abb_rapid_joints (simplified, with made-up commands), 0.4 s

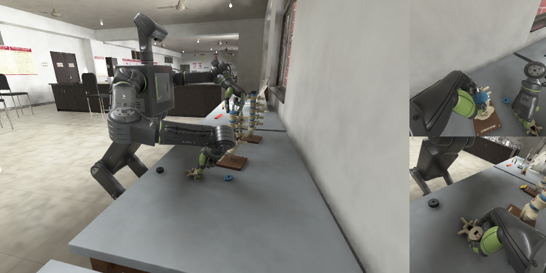R joints 55 56 -65 81 112 -94 -75, 372 -296 23, -35 -8 -93, -24 97 1, 21, tips 15 21 124, 15 71 125, 7 43 71, -10 40 63, -21 39 56. L joints 92 14 -83 99 60 -65 90, 482 -137 242, -8 -46 -88, -98 18 -1, 16, tips 16 -25 124, 16 -66 125, 7 -45 65, -10 -42 58, -22 -41 52. Torso joints 378. Base. Camera 565 -941 391, -24 92 -31, 97 25 -1
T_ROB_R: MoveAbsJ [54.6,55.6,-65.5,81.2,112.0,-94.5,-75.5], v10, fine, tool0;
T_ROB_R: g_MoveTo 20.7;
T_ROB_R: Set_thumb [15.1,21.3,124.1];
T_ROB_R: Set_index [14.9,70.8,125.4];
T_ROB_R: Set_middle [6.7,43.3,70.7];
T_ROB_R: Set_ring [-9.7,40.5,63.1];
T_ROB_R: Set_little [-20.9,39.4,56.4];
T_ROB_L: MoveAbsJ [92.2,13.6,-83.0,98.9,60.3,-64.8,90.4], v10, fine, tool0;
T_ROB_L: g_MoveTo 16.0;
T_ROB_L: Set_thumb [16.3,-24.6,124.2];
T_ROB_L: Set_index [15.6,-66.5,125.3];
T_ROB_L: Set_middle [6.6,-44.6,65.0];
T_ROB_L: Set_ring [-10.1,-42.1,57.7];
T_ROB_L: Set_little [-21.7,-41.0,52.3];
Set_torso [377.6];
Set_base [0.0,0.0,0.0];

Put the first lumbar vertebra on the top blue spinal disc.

T_ROB_R: MoveAbsJ [56.6,59.4,-62.3,86.0,115.5,-94.1,-66.5], v150, fine, tool0;
T_ROB_R: g_MoveTo 6.2;
T_ROB_R: Set_thumb [16.2,34.2,121.9];
T_ROB_R: Set_index [16.9,56.8,122.4];
T_ROB_R: Set_middle [6.7,43.3,65.7];
T_ROB_R: Set_ring [-9.7,40.5,59.2];
T_ROB_R: Set_little [-20.7,39.5,53.1];
T_ROB_L: MoveAbsJ [92.2,13.5,-83.0,98.8,60.4,-64.9,90.4], v10, fine, tool0;
T_ROB_L: g_MoveTo 19.2;
T_ROB_L: Set_thumb [16.3,-21.4,123.3];
T_ROB_L: Set_index [16.1,-70.7,125.2];
T_ROB_L: Set_middle [6.6,-43.8,66.3];
T_ROB_L: Set_ring [-10.1,-42.1,58.7];
T_ROB_L: Set_little [-21.9,-40.6,52.9];
Set_base [0.0,-0.1,0.0];
